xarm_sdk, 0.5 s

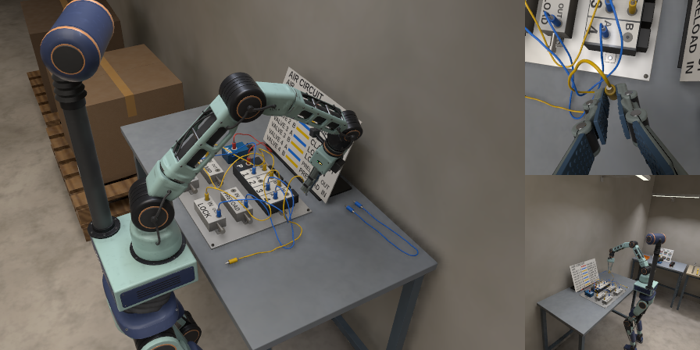R 535 30 167, -16 35 -92, 92 39 -1, 13. Base. Camera -199 -984 1161, 39 69 -61, 88 -48 1
arm.set_servo_cartesian([534.9, 30.5, 167.5, -179.3, -22.8, 112.9])
arm.set_gripper_position(78)
base.move(0.0, 0.0, 0.0)

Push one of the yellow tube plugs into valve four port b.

arm.set_servo_cartesian([549.7, 127.6, 121.5, -179.7, -39.7, 134.2])
arm.set_gripper_position(0)
base.move(0.0, -0.1, 0.0)
